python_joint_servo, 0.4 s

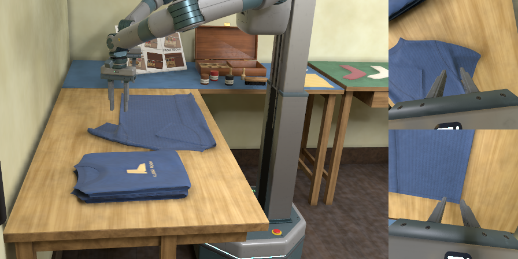R joints 76 37 -106 90 78 -66 -33, 619 -235 90, -1 0 -100, 100 -1 -1, 43. L joints 79 34 -107 82 83 -67 -55, 663 236 111, 0 1 -100, 96 -27 0, 44. Torso joints 874. Base. Camera 661 1958 710, -16 -91 -37, -99 15 5
right.servo_j([1.329, 0.649, -1.842, 1.570, 1.360, -1.158, -0.568])
right.gripper.move(0.043)
left.servo_j([1.387, 0.591, -1.864, 1.431, 1.456, -1.161, -0.956])
left.gripper.move(0.044)
torso.move(0.874)
base.move(0.000, 0.000, 0.000)

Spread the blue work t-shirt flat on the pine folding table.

right.servo_j([1.334, 0.658, -1.844, 1.596, 1.349, -1.161, -0.549])
left.servo_j([1.393, 0.604, -1.867, 1.458, 1.447, -1.162, -0.939])
base.move(0.025, -0.014, 0.000)
